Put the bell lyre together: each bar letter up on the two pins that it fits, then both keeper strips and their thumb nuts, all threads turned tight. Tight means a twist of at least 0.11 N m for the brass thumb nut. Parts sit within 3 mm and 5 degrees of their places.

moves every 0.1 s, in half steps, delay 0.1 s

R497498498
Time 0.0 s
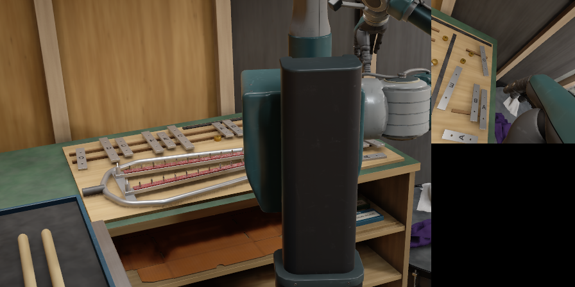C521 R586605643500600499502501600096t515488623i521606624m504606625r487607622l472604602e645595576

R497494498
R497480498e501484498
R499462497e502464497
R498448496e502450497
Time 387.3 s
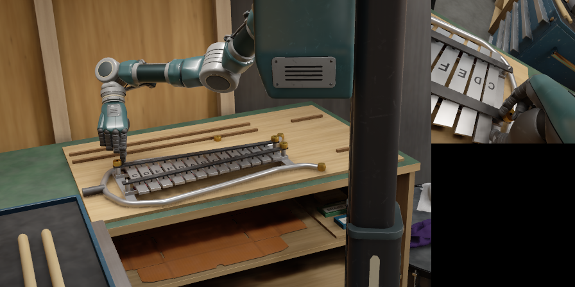C521 R431656633500600498510498400012t515527624i515563625m506544574r490540565l478539559e498598628

R478498479i499504500
R469498490i499505500
R468498502
R476498516i500498500
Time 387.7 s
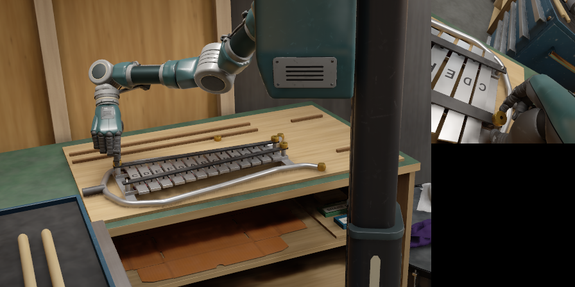C521 R427656630500600497510497401015t515527624i515570626m506544574r490540565l478539560e495598626

R488496523i500497500
R502496527i500496500
R517498527i500495499
R529498518
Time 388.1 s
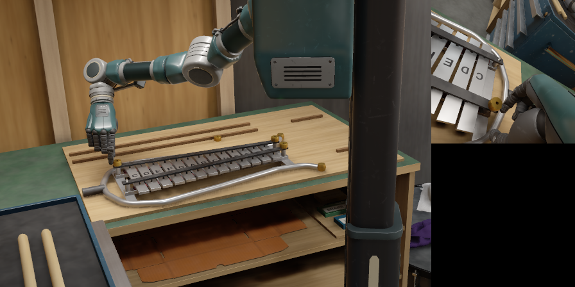C521 R424656635500600497509497400015t515527624i514570626m506544574r490540565l478539560e489593626

R540500508i501494499
R547500491i501495499
R535500477
R514498466i500502500
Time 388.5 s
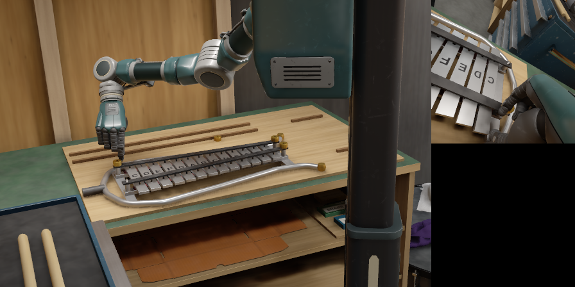C521 R430656636500600497509497400012t515527624i515563625m506544574r490540565l478539560e496596628

R496500467
R484500472
R478498479i499504501
R470498491
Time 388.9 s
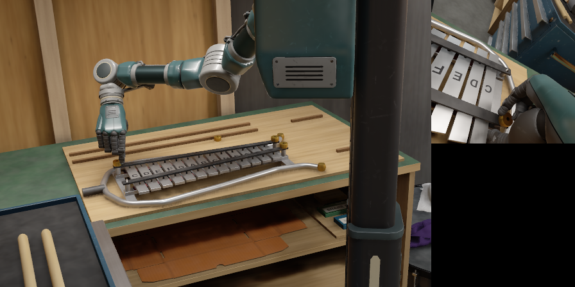C521 R430656631501600497510497401012t515527624i516564625m506544574r490540565l478539560e498599627

R468498502i498501501
R476498516
R487498525i499497500
R504498528i500497499
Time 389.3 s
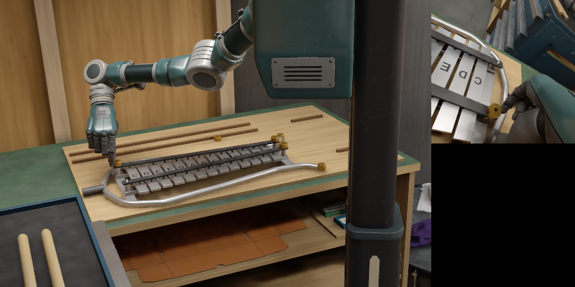C521 R424656632500600497510497401015t515527624i514570626m506544574r490540565l478539560e491596625

R517496527i501496499
R529496518i501496499
R541498506
R541500490
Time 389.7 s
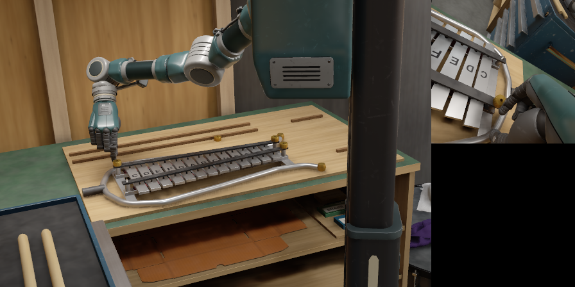C521 R427656637500600497509497400012t515527624i515563625m506544574r490540565l478539560e493595628

R531500477
R513498468i500502500r500500501e520512503
R499498467
R486498473
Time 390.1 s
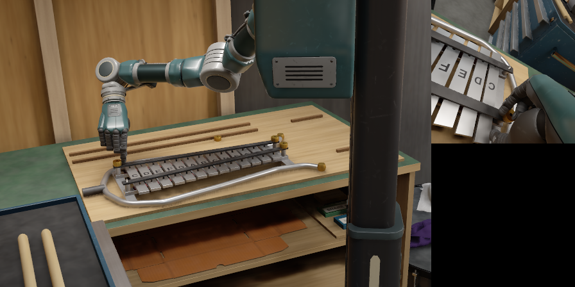C521 R431656632500600498510498400012t515527624i516563625m506544574r490540566l478539560e499599629

R478498479i499503501
R471498489i498503501
R468498502i498500500
R475498515
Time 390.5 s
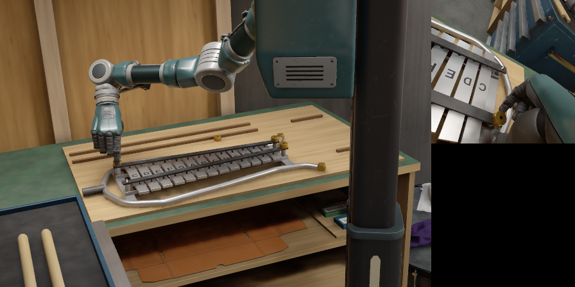C521 R427656630500600497510497401015t515527624i515570626m506544574r490540566l478539560e495598627

R487498525i500497499
R504498528i500497499
R517496527i500496500
R529496518
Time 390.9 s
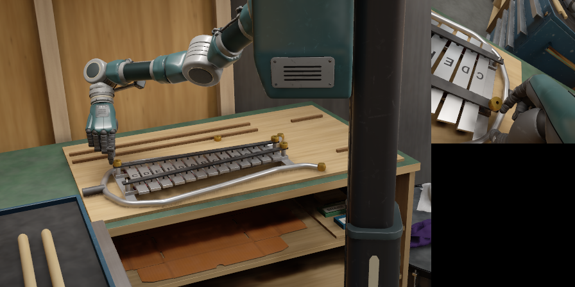C521 R424656635500600497510497401015t515527624i514569625m506544574r490540566l478539560e489593626

R541500506i500496500
R546500490
R540500477i500501500
R521498466i500501500
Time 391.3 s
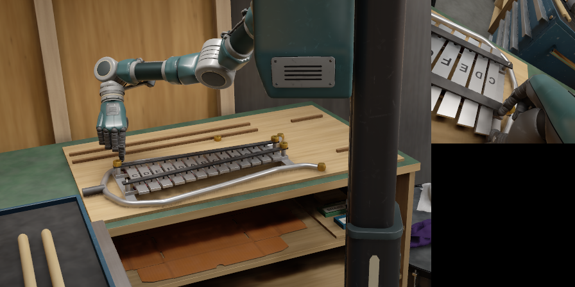C521 R432656635500600497510497400012t515527624i515564626m506544574r490540566l478539560e499598629

R502500459i500502500
R481500462
R472502473
R478500486
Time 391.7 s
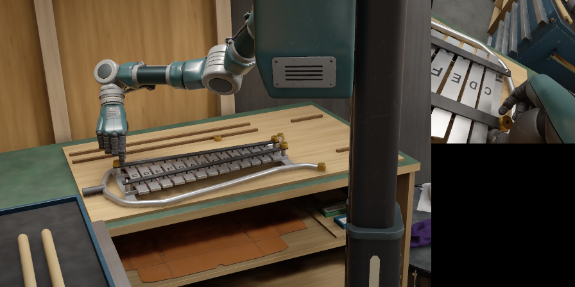C521 R429657629500600497510497401013t515527624i515566626m506544574r490540566l478539560e498599627

hold
hold
hold
hold
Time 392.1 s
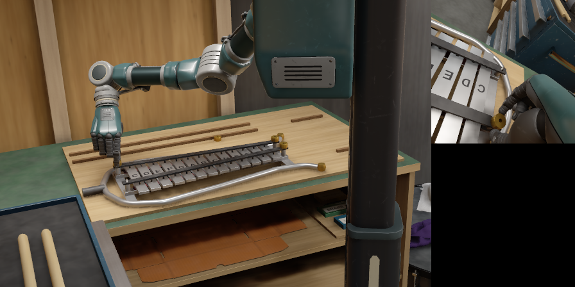C521 R428657628500600497510497401013t515527624i515566626m506544574r490540566l478539560e496599626

R499500495t500502501i500497500
Rt500504500i500494500
R499500495t500505500
Rt500503500
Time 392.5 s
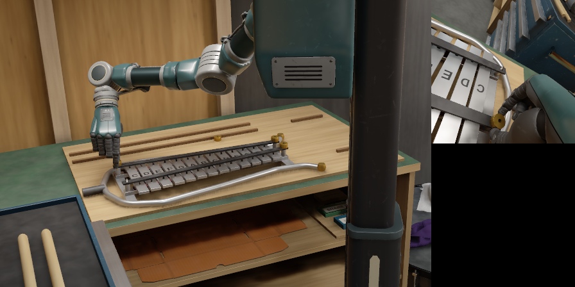C521 R427657628500600497510497401010t515529625i515563626m506544574r490540566l478539560e496599626

Rt500508498i501491497m500500499r500500499l501501499
Rt501516495i503484494m500500497r500500497l501500497
Rt502524491i504477490l501500497
R504498498i504478491m500500497r500500497l501500497
Rt502519494i503481493m500500497r500500497l501500497
Rt502511497i502489497m500500497
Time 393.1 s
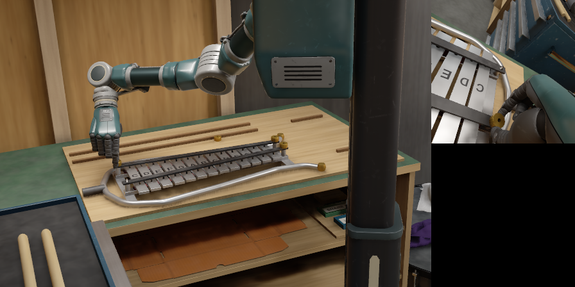C521 R427657628500600497510497401006t515531624i515561625m507544571r491540563l479539557e496599626

Rt502514496i502487496m500500497r499500497l500500498
R504498498500522500500t502518494i503482493m500500497r499500497l500500498
R504500498500560500500t503520493i504480492m500500497
R504498498500592500500t503523492i504478491m500500497r500501497l500501498
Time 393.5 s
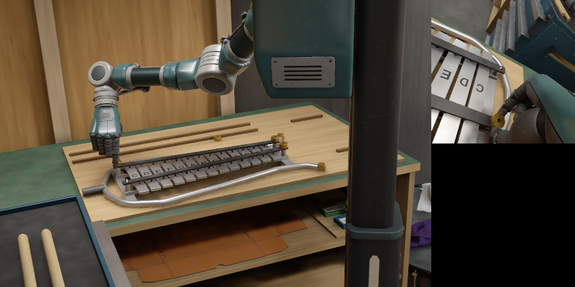C521 R427657628500600497500497400007t514531624i515561625m507544567r490540559l479539553e501602627

R505498499500604500500t504525491i504476490m500500497
R505498499500606500500t506525491m500501498
R505498496501606503500t507525491m500501498r500501499l500501499
R505498496501606503500t508524491
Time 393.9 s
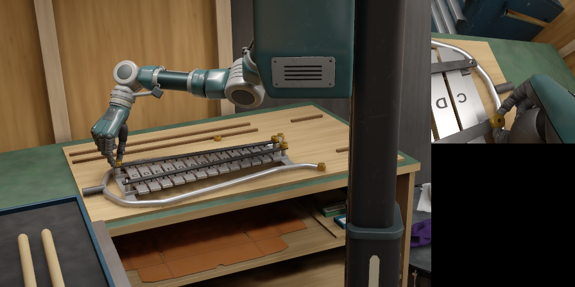C521 R427657628499600498435498424006t511532624i518561625m507545563r490541557l479540552e521611625

R506498494501606503500
R504498493499606502500t510524491r500502499l500501500e549550436
R504498493499606502500e527554413
R504498490500608500500t516522492i502475489e504554394
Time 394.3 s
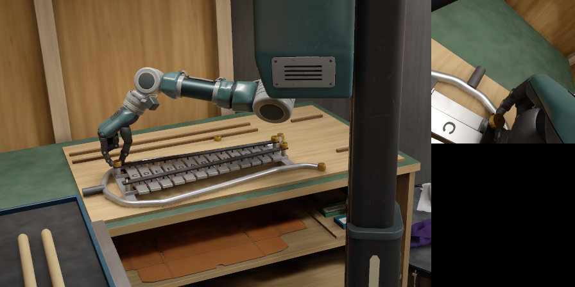C521 R427657629498600499403498478004t508534623i518560626m507545562r490542556l478541551e531618618

R504498490502608501500e480548383
R504498490502596501500e467536389
R500498496500484500500t515522491i505477490e503492523
hold
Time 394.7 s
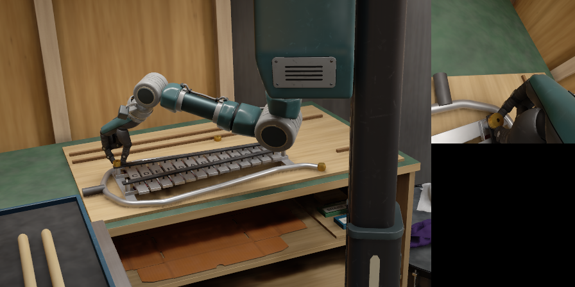C521 R428657629497600501412497547003t510534623i515560625m507545562r490543556l478542551e529628597

hold
hold
Rt507522491
hold
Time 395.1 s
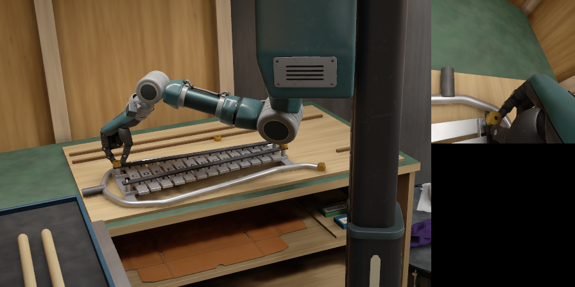C521 R428657630498600501403498526004t516534624i516559625m507545562r490543556l478542551e531625605

hold
hold
R499500495500528500500
R500500493500568500500
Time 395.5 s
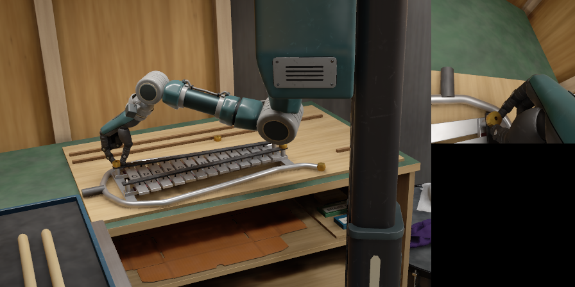C521 R428657629498600501403498525004t516534624i516559625m507545562r490543556l478542551e531625605

R499498490499584502500e471518433
R494498487501574503500t505523491i503483493e475506468
R501500498500488500500e503498507
hold
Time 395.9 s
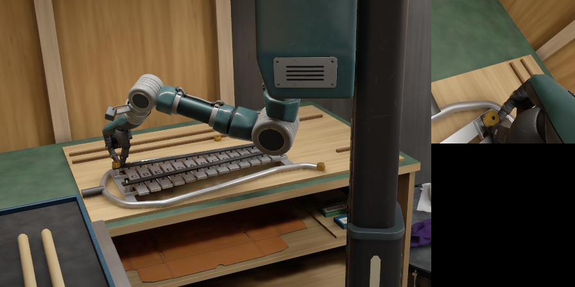C521 R429657630498600501425498566000t515536623i517554623m507545562r490543556l478542551e527628595

R500498500t509521491i503482492
Rt501517493i503483492
hold
Ri501482491
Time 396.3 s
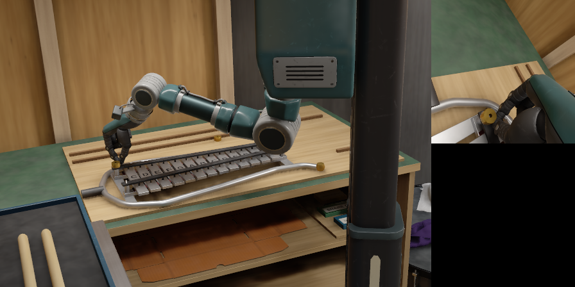C521 R429657630499600501415499553000t516542622i519551623m507545562r490543556l478542551e528628596

Rt502517493
R501498498
Rt503518492i503482491
hold
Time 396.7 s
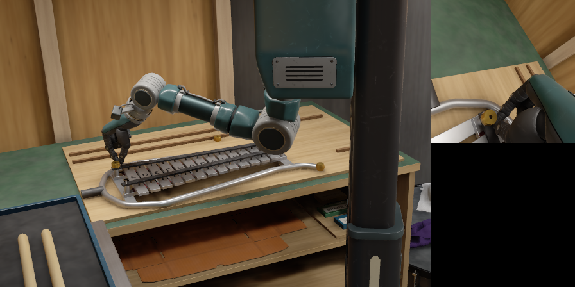C521 R429657630499600500415499553000t515542622i517551623m507545562r490543556l478542551e528628596

hold
Ri503481491
Rt502515494i502484493m500500501r499500501
Rt501503498i500497498m500499505r500499502l500500502
Rt500489501i498511501m500497508r500499505l501498504
Rt499484502i497517502m499499507r500498505l501497507
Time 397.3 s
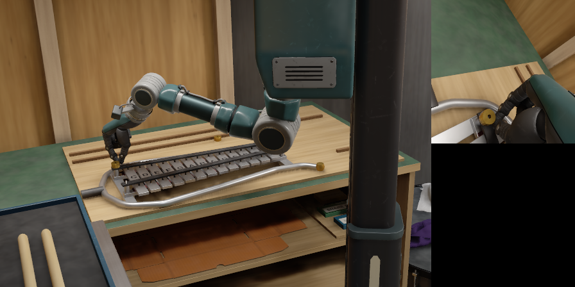C521 R429657630499600500415499553000t515540622i518553624m507543567r490542558l478541553e528628596

Ri498515502m499500506
Rm500501504r500500502
Rt500496501i498502500r500500502l500500502
Ri499500500m500500502r500500502
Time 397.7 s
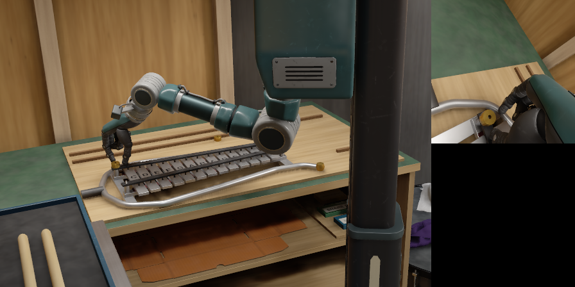C521 R429657630498600500415498553013t515528624i516567626m506544573r490541562l479539558e528628596

R502498497r500500502
R503496495r500500502
R501494494
Rt501500500r500499501
Rt501501500r500499501
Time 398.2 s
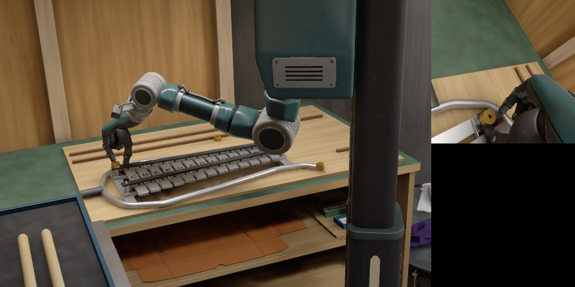C521 R429657630499600500415499553015t515526624i515568626m506543574r490541565l478539560e528628596

Rt500501500
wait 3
R501498498
R499498497
hold
hold
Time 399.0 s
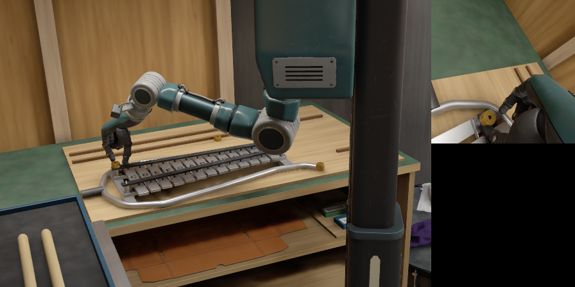C521 R429656630499600501415498553014t515527624i515568626m506543574r490540566l478539560e528628596

hold
Rt500501500
R500498496
R496502484
R491504473
R493504477
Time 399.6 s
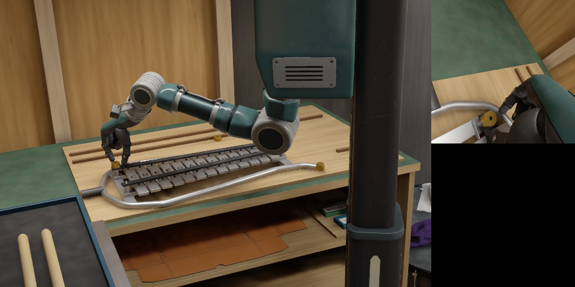C521 R428656629499600500415499553013t515528624i515568626m506543574r490540566l478539560e528628596

R497500489
hold
hold
Rt500505500i500495500
hold
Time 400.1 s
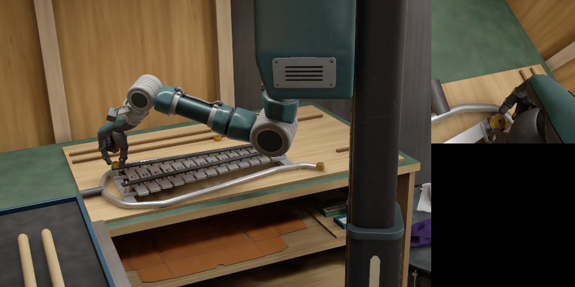C521 R427657626499600501415499553013t515528624i515568626m506543574r490540566l478539560e527628594

Ri500495500
Rt500499500i501495500
Ri500496500
Rt501511497i501491497m500500499r500500499l500500499
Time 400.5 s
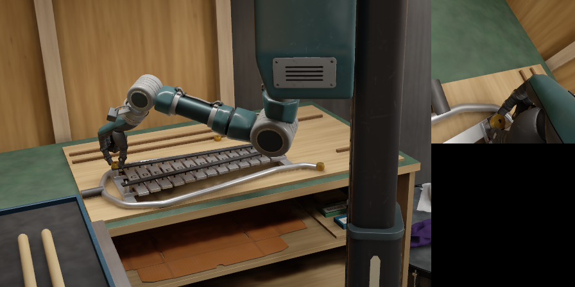C521 R427657626499600501415498553009t515529625i516562626m506543575r490540566l478539560e527628594

Rt502522493i503483493m500500497r500500497l501500497
Rt503529489i505476489
Rm500500497r500500497l501501497
Rt503526490m500500497r500500497l501501497
Rm500500497r500500497
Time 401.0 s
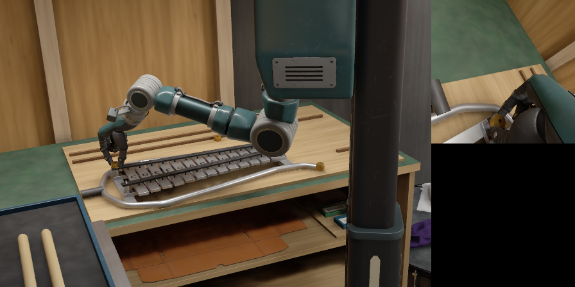C521 R427657626499600500415499553006t515532624i515561625m506544571r490540562l479539556e527628594

Rm500500497r500500497l500500498
hold
R501498498500504500500m500500497r500501497l500500498
R502498497500522500500e496498502
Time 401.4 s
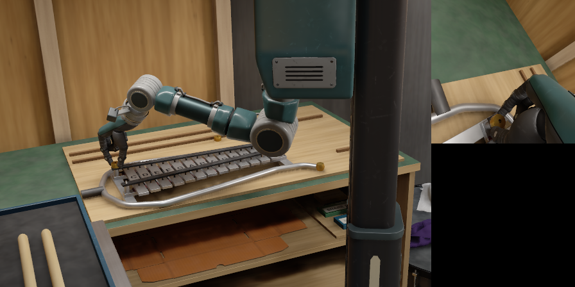C521 R427657626499600500415499553006t515532624i515561625m506544568r490540559l479540553e527628594

R502498497500540500500m500500497l500501498e490498505
R502498497502552501500e482498498
R502498497502556501500m500500497r499501499l500501499e474498493
R502498497500556500500e469494500
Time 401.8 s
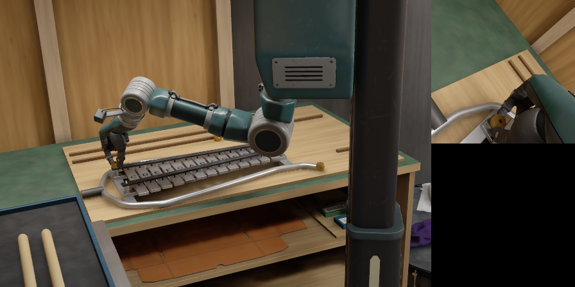C521 R427657626499600501433498574006t512532624i516561625m506544565r490541557l479541551e525628594

R503498499500552500500e467492508
R503498499500540500500t509525491m500501499r500502499l500501500
R504496498501528498500e477496495
R504498498500522500500
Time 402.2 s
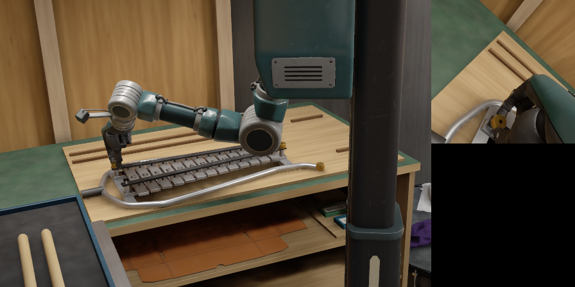C521 R427657626499600501460498592006t510532624i517561625m506545563r490543556l478542551e520627594

R504498498500520500500t511525491e485496505
R504496498500518500500
R501498498500496500500e501500498
hold
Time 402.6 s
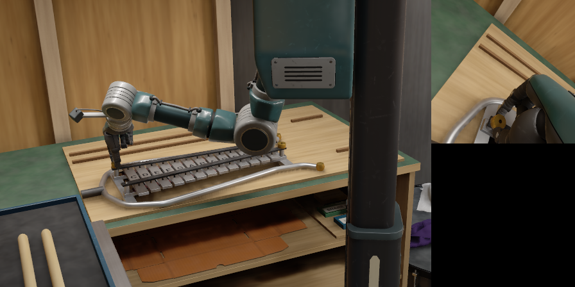C521 R427657626499600501472498596006t512532624i517561625m506545562r490543556l478542551e517626594

Rt511526490i503477490
hold
hold
R498498496500512500500i499476489e490496505
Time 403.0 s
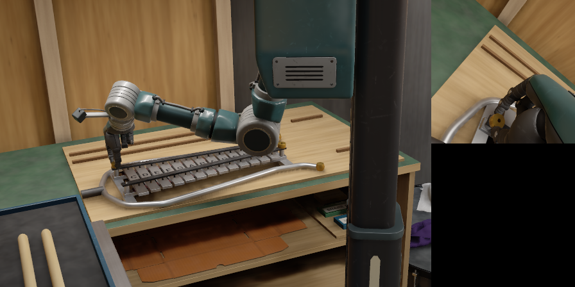C521 R428657626499600501467499594006t515532624i522560626m506545562r490543556l478542551e518627593

R498498496500526500500e479492511
R499498497502534501500e474490512
R504498498502534501500t511526490i504477491e476490513
R504498498500522500500
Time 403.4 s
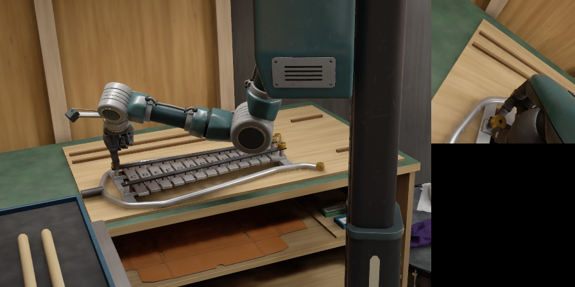C521 R427657626499600502483498599006t512532624i516561625m507545562r490543556l478542551e515625594

R502498497
Rt511526489i498475488
Ri496474487
Rt511526489i499475488
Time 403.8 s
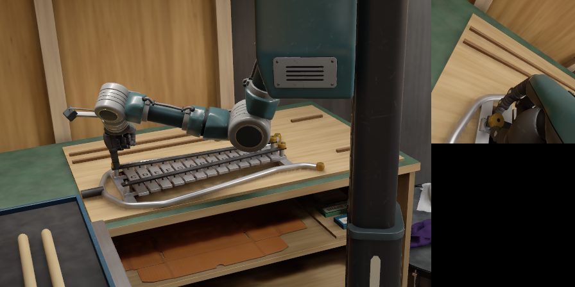C521 R427657626499600502490498599006t514532624i518561626m507545562r490543556l478542551e513625595

Ri504478490
Rt510521493i503483494
Rt503507498i498494498
Rt497499500i494500500
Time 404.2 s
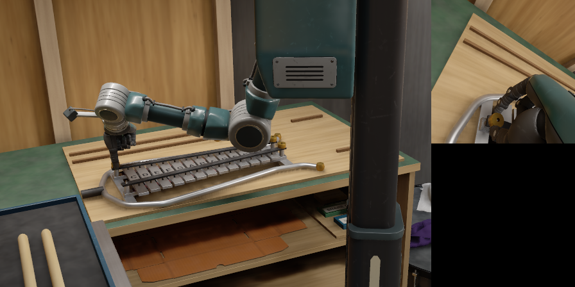C521 R428657626500600502490498599006t517532624i521561626m507545562r490543556l478542551e513625595

Rt498498500i498500500
Rt501498500i499501499
Rt501498500i499502499
Rt501495500i499504499m500499502r500499501l500499501
